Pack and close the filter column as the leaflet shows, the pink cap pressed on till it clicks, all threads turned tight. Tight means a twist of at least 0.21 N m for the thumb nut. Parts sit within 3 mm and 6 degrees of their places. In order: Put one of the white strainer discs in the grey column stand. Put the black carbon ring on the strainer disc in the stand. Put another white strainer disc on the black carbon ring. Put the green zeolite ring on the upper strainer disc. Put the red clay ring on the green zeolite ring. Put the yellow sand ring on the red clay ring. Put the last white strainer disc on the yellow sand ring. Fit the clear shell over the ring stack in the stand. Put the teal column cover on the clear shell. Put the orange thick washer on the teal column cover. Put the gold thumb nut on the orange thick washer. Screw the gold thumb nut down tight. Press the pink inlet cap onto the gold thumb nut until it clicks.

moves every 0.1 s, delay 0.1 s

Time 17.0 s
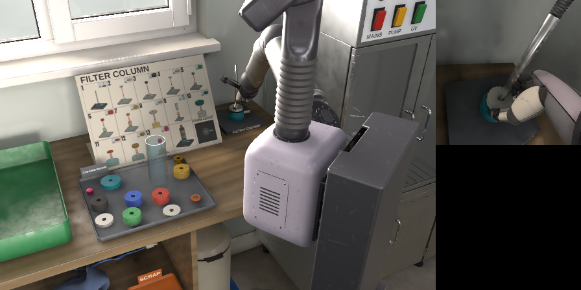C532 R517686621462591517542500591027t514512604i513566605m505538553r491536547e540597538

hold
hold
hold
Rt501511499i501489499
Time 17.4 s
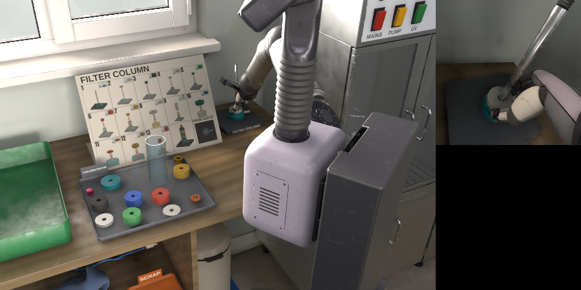C532 R517686621462591518542500591028t514512604i513566606m505538553r491536547e541597538

Rt500504500i500496500
Rt500499500i500501500
Rt500498500i500502500
Rt500497500i500503500
R500501499t500496500i500504500
Rt500493500i500506500m500499504r500499504
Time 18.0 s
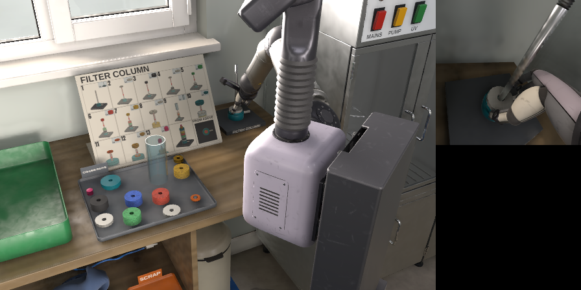C532 R517686621462591518542500591033t514508605i513570606m505538553r491536547e541597538

Rt499495500m500498506
Rm500499507r500500505
Rm500500505r500499505
R502500499m500500504
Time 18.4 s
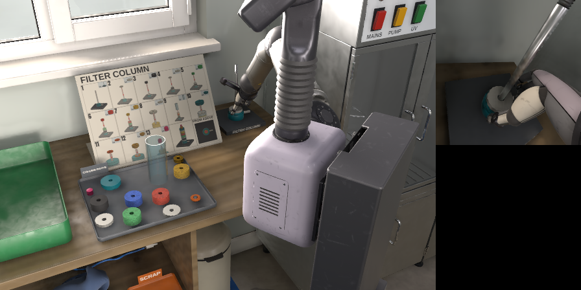C532 R517686621462591518542500591040t513503605i513575606m505536560r492535553e541597538

R510495495r500499503
R518488488500499500500
R519478475500496500500
R512471462500493500500
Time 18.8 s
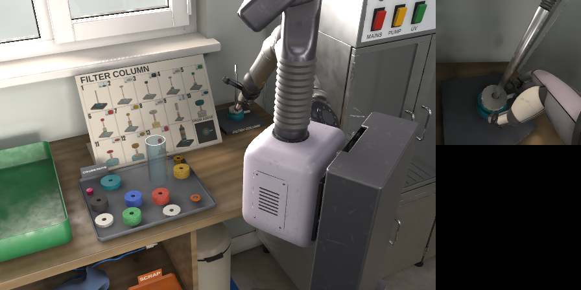C532 R521681616461591517540500592039t513503605i513575606m505536562r492534555e549593537

R496467452500490500500
R480467447500488500500
R467470446500486500500
R459472447500485500500
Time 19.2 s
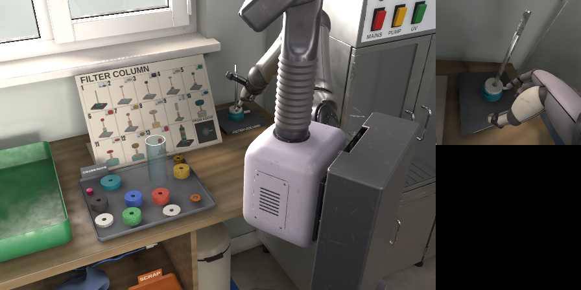C532 R515671600459590512528500596039t513503605i513575606m505536562r492534555e558581530

R455475448499484500500e495473478
R453477448499483500500
R452479448499482500500
R451481449500482500500
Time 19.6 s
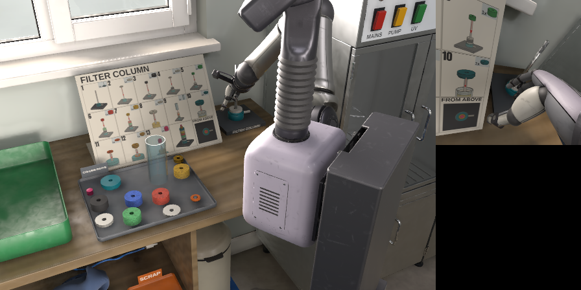C532 R501664586458590505512500599039t513503605i513575606m505536562r492534555e556573523

R450483449500481500500
R449485449500481500500
R449487448500480500500
R449488448500480500500
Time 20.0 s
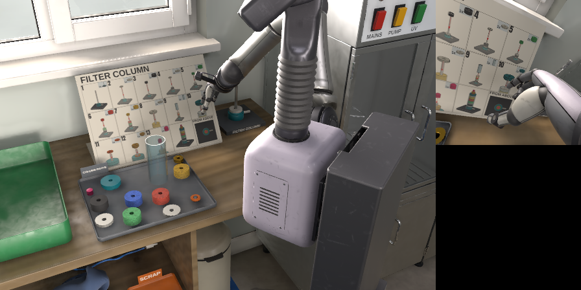C532 R484658570458591496491499600039t513503605i513575606m505536562r492534555e550568517

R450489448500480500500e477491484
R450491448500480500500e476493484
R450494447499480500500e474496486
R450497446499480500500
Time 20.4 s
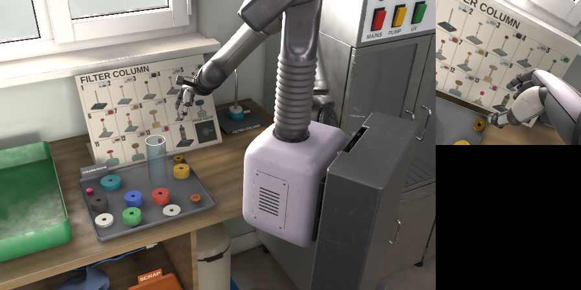C532 R465655551460591486466500594039t513503605i513575606m505536562r492534555e542566512

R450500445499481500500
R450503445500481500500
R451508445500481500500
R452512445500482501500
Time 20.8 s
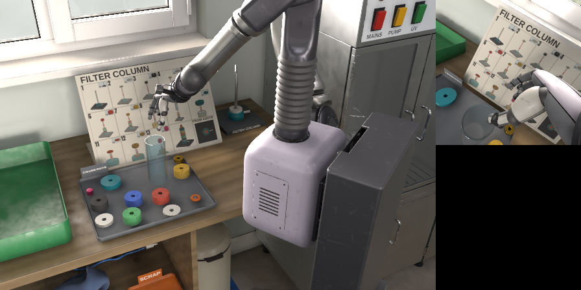C532 R448656534465591478447500585039t513503605i513575606m505536562r492534555e531566509

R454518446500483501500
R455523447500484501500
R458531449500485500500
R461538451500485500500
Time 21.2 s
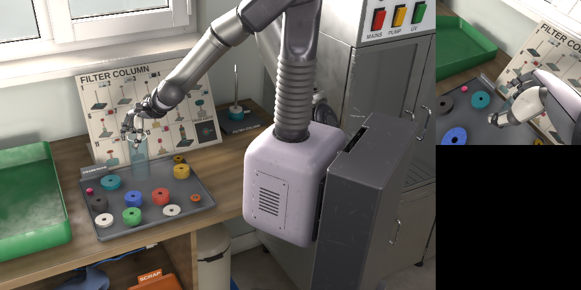C532 R435662519469591473434500575039t513503605i513575606m505536562r492534555e519572509

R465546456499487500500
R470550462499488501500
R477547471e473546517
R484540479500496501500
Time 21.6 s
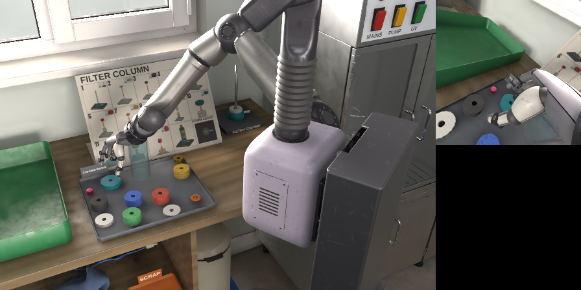C532 R424677506473591468424500565039t513503605i513575606m505536562r492534555e507586513

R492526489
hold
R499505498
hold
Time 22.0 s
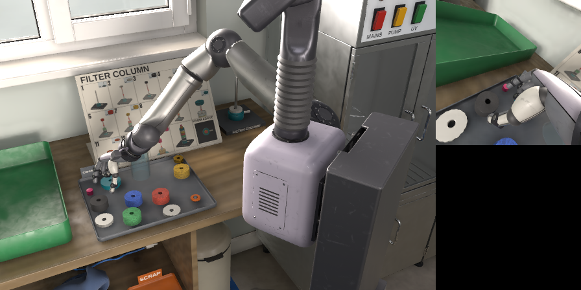C532 R422683503473591468423500564039t513503605i513575606m505536562r492534555e504592515

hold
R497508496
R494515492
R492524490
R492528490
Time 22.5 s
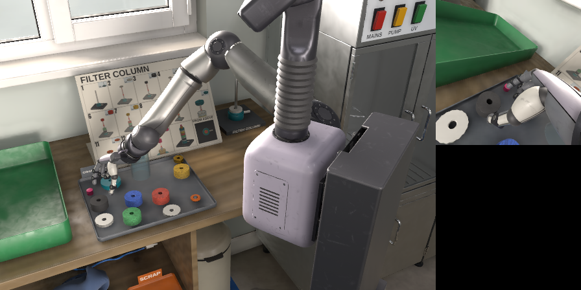C532 R421686502473591468423500564039t513503605i513575606m505536562r492534555e502595515

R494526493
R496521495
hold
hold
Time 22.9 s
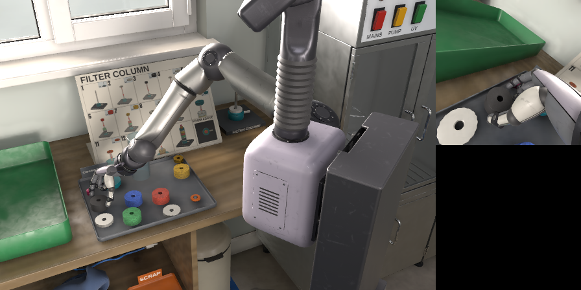C532 R419693500473591468423500564039t513503605i513575606m505536562r492534555e499602515

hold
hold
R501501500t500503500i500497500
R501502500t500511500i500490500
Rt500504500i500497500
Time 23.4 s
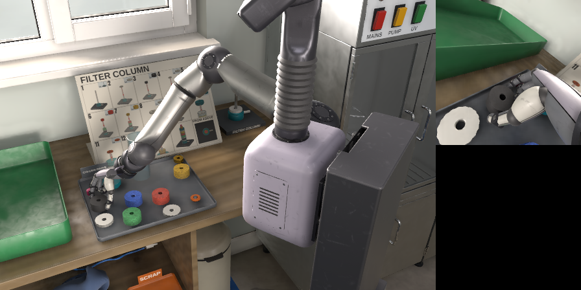C532 R419694500473591468423500564034t513507605i513571606m505536562r492534555e499602515

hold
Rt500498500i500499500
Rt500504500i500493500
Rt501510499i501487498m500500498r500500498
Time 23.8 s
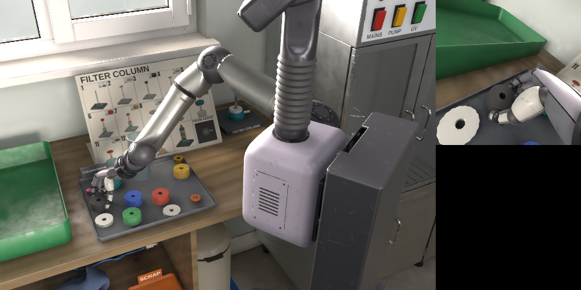C532 R419694500473591468423500564031t513509605i513568606m505536562r492534555e499603515

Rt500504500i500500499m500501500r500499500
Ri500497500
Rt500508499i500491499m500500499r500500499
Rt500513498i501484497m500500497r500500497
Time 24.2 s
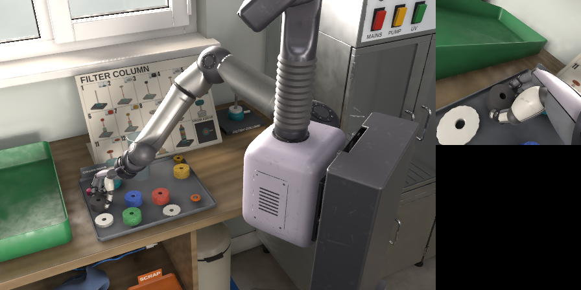C532 R419694500473591468423500564028t513511605i512566605m505537561r491534554e499603515

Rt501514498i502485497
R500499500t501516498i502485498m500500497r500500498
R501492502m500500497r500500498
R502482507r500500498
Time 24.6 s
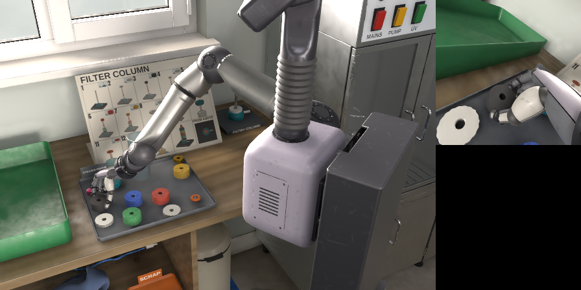C532 R419694500473591468423500564028t512511604i513565605m505537557r492534551e499602515

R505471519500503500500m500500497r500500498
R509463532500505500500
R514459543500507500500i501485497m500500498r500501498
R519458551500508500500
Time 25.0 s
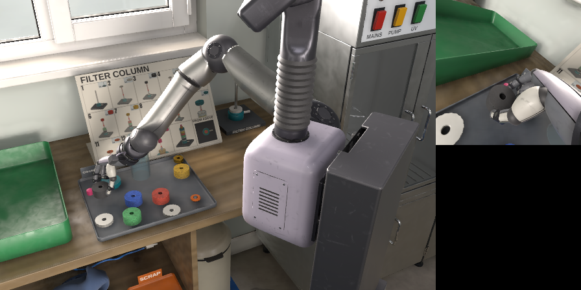C532 R422681510471591469427500568028t512511605i513565605m505537554r492534549e504592515

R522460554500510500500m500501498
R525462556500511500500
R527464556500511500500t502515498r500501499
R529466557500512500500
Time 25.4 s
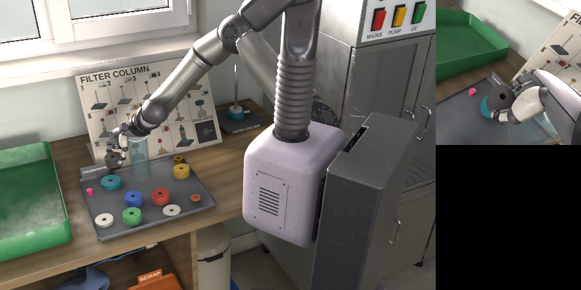C532 R429670526468590472434500575028t512511605i512565605m505538553r492535548e514581515

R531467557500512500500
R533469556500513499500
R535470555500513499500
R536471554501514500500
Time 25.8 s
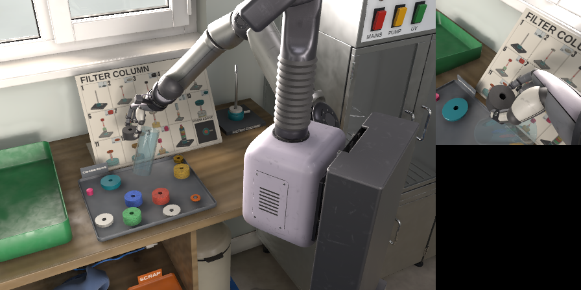C532 R440660545464591477445500584028t513511605i512565605m505538553r491535547e520573511

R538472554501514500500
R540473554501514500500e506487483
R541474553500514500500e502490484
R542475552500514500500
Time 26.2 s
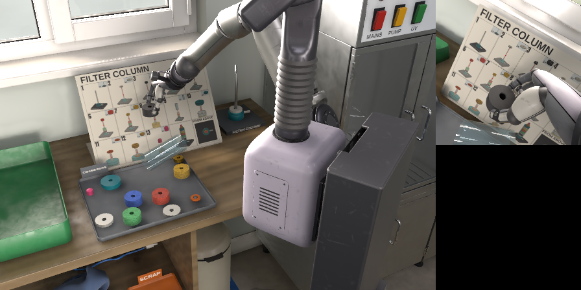C532 R453651562461591483459500591028t513511605i512565605m505538553r491535547e523568507

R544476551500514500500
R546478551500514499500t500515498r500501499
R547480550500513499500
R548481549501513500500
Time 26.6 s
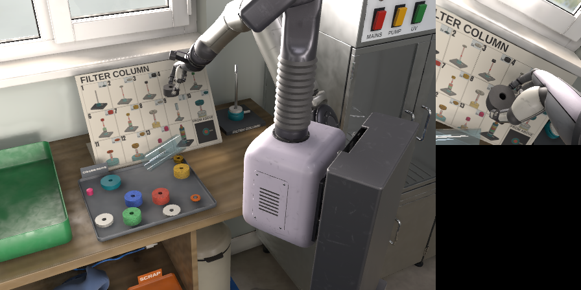C532 R468643579459590489474500596028t513511605i512565605m505538553r491536547e524567505

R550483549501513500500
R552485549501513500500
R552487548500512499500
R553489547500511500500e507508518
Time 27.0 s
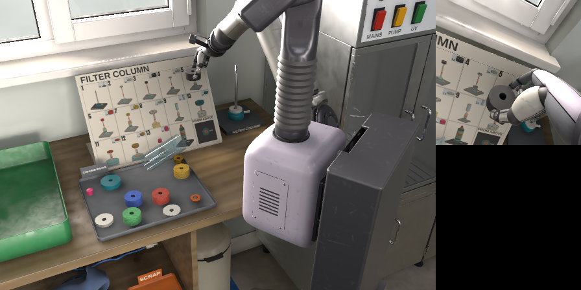C532 R488637596458591495489500599028t512511605i512565605m505538553r491536546e528568509

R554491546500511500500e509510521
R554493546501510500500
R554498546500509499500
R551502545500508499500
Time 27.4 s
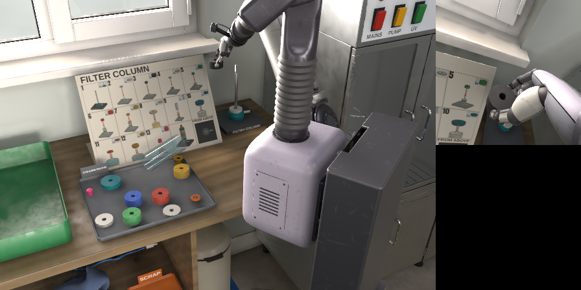C532 R503635609457591500499500600028t512511605i512565605m505538553r491536546e531572517

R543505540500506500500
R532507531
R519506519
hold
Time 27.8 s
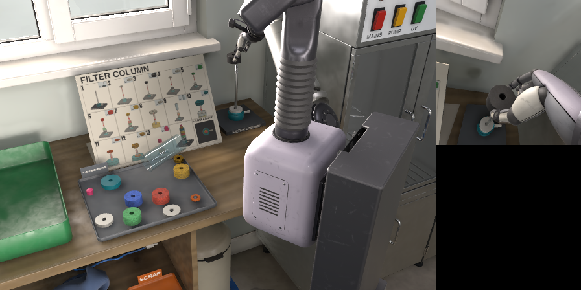C532 R516637621457590501504500600028t512511605i512565605m505538553r491536546e537578525

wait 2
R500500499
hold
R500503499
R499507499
